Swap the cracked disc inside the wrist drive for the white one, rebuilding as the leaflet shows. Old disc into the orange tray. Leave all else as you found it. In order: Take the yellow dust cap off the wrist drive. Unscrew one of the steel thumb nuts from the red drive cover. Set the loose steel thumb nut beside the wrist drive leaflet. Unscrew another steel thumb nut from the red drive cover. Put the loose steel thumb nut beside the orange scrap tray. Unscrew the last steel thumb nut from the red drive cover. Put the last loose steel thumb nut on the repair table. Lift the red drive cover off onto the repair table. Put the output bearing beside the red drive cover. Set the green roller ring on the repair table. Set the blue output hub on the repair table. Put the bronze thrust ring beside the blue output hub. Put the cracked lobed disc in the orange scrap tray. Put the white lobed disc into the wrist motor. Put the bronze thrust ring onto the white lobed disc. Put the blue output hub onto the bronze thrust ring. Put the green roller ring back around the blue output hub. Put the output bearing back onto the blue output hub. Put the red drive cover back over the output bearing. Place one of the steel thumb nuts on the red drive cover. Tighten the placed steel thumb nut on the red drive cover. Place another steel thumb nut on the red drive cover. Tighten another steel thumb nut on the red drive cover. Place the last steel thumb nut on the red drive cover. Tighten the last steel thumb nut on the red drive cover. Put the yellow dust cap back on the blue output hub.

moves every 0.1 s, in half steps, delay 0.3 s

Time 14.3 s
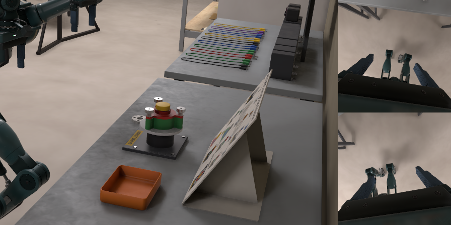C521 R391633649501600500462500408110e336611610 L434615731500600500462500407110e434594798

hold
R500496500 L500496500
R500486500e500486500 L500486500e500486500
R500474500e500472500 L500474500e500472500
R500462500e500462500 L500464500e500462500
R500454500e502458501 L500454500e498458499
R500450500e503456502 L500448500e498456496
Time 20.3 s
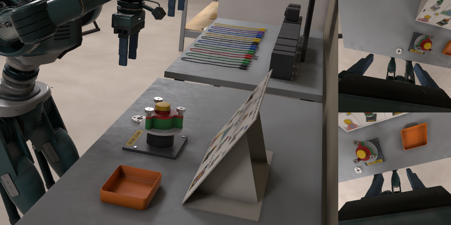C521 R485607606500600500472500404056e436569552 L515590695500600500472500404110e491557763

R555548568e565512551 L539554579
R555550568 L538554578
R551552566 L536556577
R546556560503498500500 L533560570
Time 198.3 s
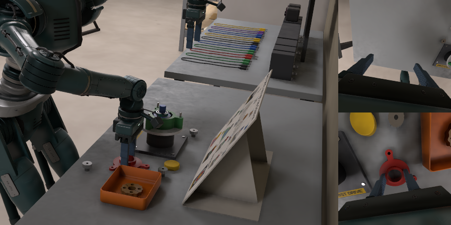C521 R486675602500600500474500403047e436597550 L532622730500600500472500404110e481576785

R500404500
R500400503
R508402516
R520412531
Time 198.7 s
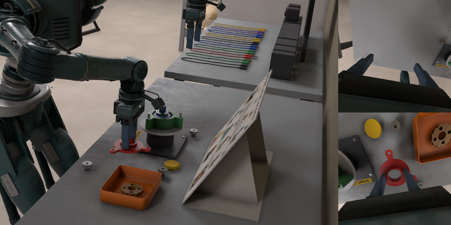C521 R486658602500600500474500404047e434589548 L532622730500600500472500404110e481576785

R535440554e553468533
R548472574e571478548
R554494583e579490561
R556504584e574498565
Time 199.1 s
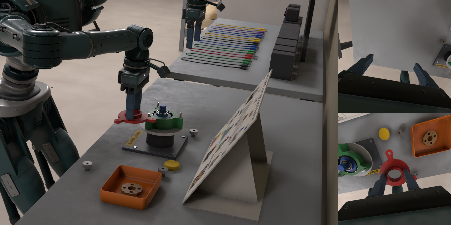C521 R490640609500600500474500404047e440582552 L532622730500600500472500404110e481576785

R554506583e567500567
R550508578
R539506562
R528504544
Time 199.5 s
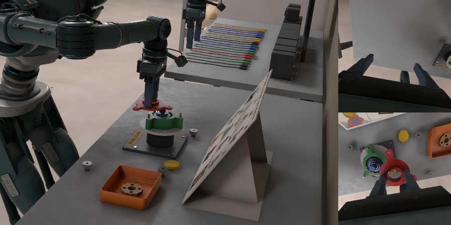C521 R502640627499600500474499404047e457580567 L532622730500600500472500404110e481576785

R515502520
R505500506
hold
hold
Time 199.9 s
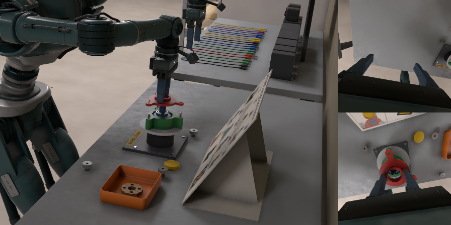C521 R508641637500600500474500404047e464581576 L532622730500600500472500404110e481576785

R500518500
R501534498
R501536498
R500528500
R499522502
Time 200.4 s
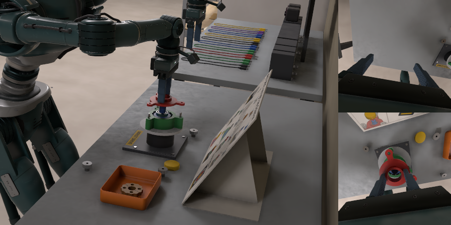C521 R508644637500600500474500404047e464583576 L532622730500600500472500404110e481576785

R500522500
R501516498500498500500
R500508500500496500500
R500502500501502498500
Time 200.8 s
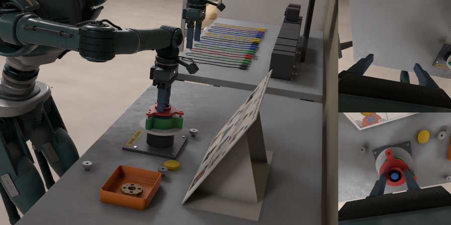C521 R508650637500600500474500403047e464586576 L532622730500600500472500404110e481576785

R501502498500510500500
R500502500500506500500
R501502498500498500500
hold
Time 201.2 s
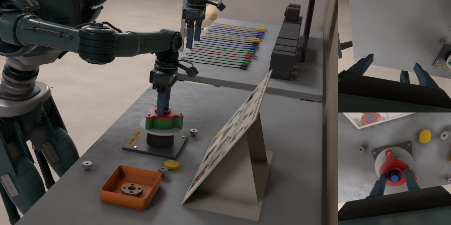C521 R508651637500600500473500404047e464587576 L532622730500600500472500404110e481576785

R500502500
hold
hold
R500500500
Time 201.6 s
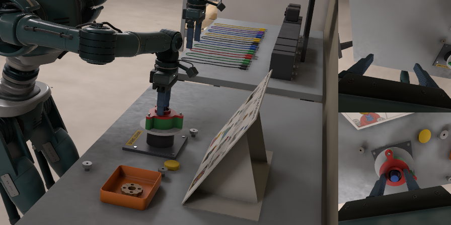C521 R508651637500600500473500404047e464587576 L532622730500600500472500404110e481576785

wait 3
R500500500500500500515
R500500500500500500512
hold
hold
R500494500
R500478500
R497462498500500500476
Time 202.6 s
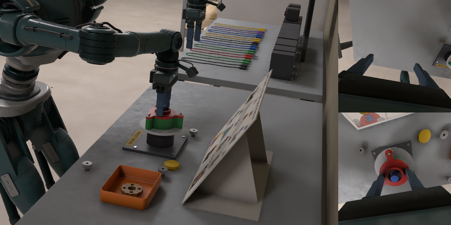C521 R508651637500600500473500404059e464587576 L532622730500600500472500404110e481576785

R489448492
R476450478500512500500
R458472458500540500500
R442492444500560500500
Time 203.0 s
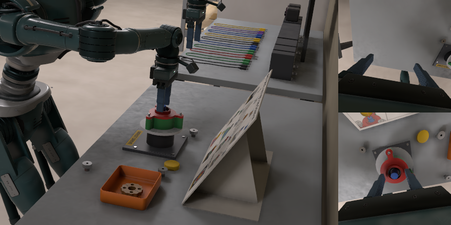C521 R508645637500600500473500404046e463583575 L532622730500600500472500404110e481576785

R434498434500566500500
R429500430499566502500
R427502431499566502500
R426502428499566502500
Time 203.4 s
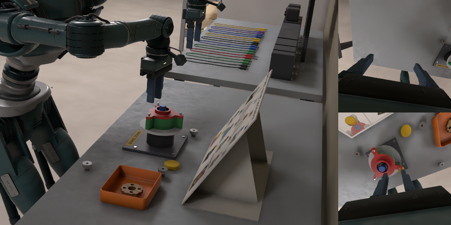C521 R498640627501600500444501417035e453581562 L532622730500600500472500404110e481576785

R426500428499566502500e409496445
R428500429499566502500
R428502429500566500500
R429506430500568500500
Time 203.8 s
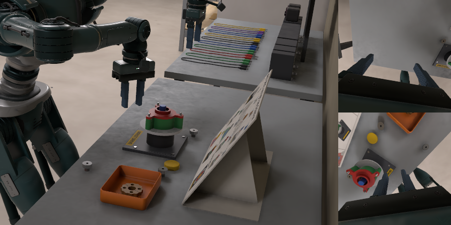C521 R482640611500600500411500455035e434581549 L532622730500600500472500404110e481576785

R433518435499572502500
R443538445499562502500
R461566462499534502500
R476586478
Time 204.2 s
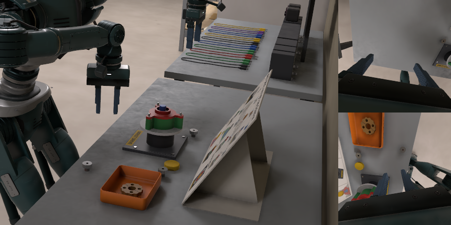C521 R465642594501600500401501512035e410584541 L532622730500600500472500404110e481576785

R491592491
R500584497
R501566498e516512502
R500544500e510504500
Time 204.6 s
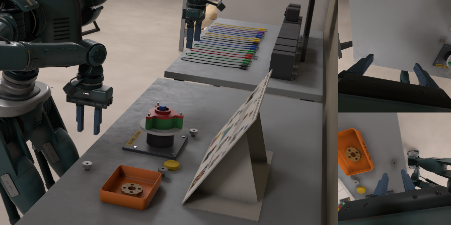C521 R459656588500600500404500527035e402590540 L532622730500600500472500404110e481576785

R502518501
R500504500
hold
hold
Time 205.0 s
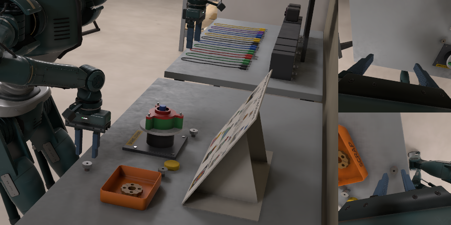C521 R459669588500600500404500526035e405592540 L532622730500600500472500404110e481576785

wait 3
R501498498
hold
hold
R500516500
R502532501
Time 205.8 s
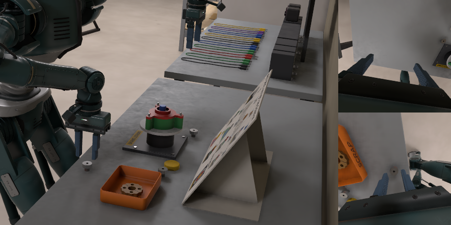C521 R459669588500600500403500526035e405592540 L532622730500600500472500404110e481576785

R500534500
R500528500
R500516500
hold
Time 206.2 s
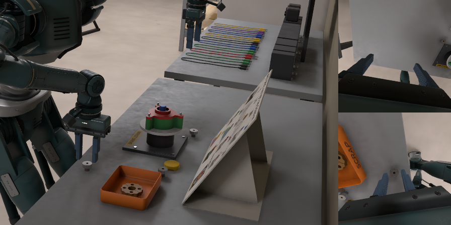C521 R459673588500600500403500526035e406593540 L532622730500600500472500404110e481576785

R500500500
R500500500500500500479
hold
hold
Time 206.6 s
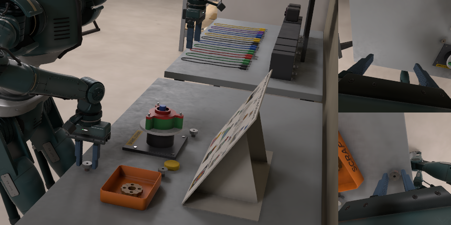C521 R459676588500600500403500526035e407594540 L532622730500600500472500404110e481576785

hold
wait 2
R500480500500486500500
R500456500501468498500
R500430500503450500500
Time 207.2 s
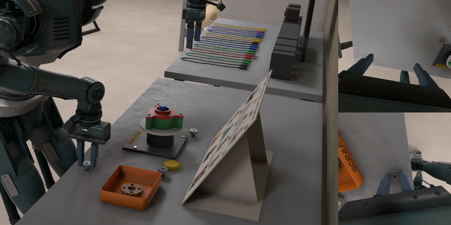C521 R459676588500600500403500526025e407594541 L532622730500600500472500404110e481576785

R500412500502436501500
R500402500500426500500
R502398504500420500500
R514404515499414502500e519466501
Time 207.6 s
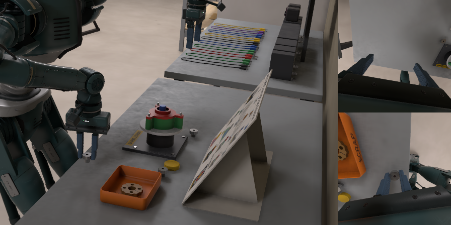C521 R459664588500600501400500498025e403590540 L532622730500600500472500404110e481576785

R529416528499408502500
R550442548500406500500
R564474562500410500500
R573494569500414500500
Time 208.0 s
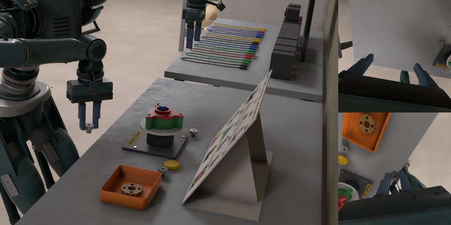C521 R461643590500600500420500440025e406583540 L532622730500600500472500404110e481577785

R576502573502420501500
R577504574503422500500e606488551
R576504573501422498500
R574506572501424498500
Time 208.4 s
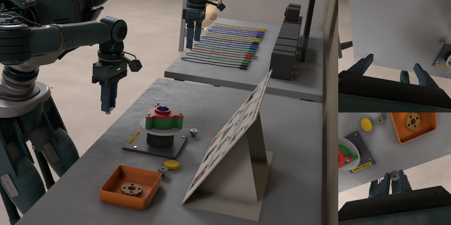C521 R477638606499600500483500401025e430580547 L532622730500600500472500404110e481576785

R570506567501428498500
R556504552501442498500
R539502538501460498500
R522500518501480498500
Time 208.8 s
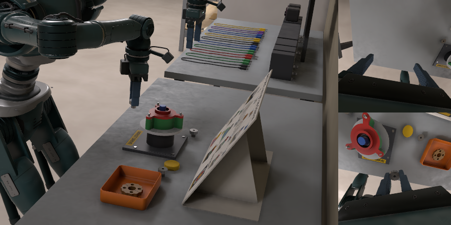C521 R491639620499600500533500406025e450579560 L532622730500600500472500404110e481576785

R507500505
hold
hold
R500516500500486500500
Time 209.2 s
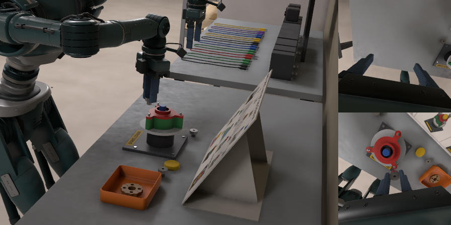C521 R499639627499600500556500417025e455580565 L532622730500600500472500404110e481576785

R500532500500472500500
R500534500500476500500
R500524500500486500500
R500520500e500500500
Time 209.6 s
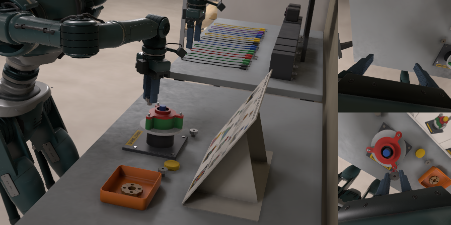C521 R498642627500600500562500421025e456582565 L532622730500600500472500404110e481576785

R500518500
R500510500
R500504500
R500504500500500500500
